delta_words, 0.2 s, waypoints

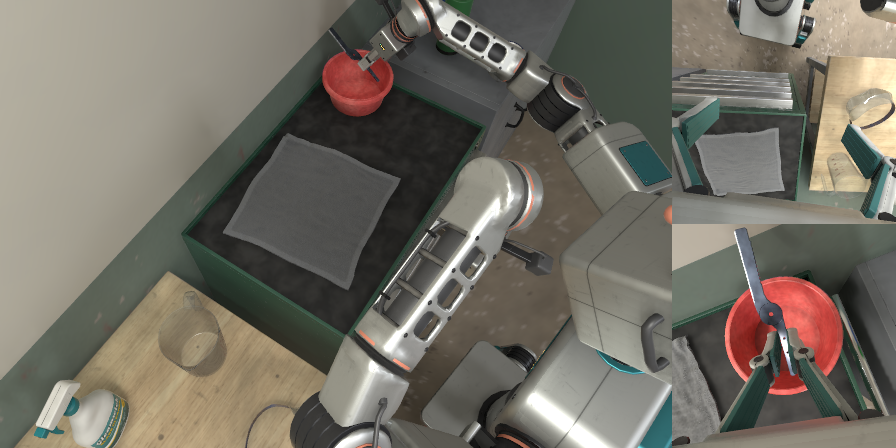R 82 985 998, -38 86 34, 67 1 74, 9. L 189 795 330, 0 100 0, -67 0 -74, 144. Camera 1126, 0 88 48, 100 0 0

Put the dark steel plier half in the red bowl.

R left 1 down 18 away 1 tipaway 0 close 9 L right 0
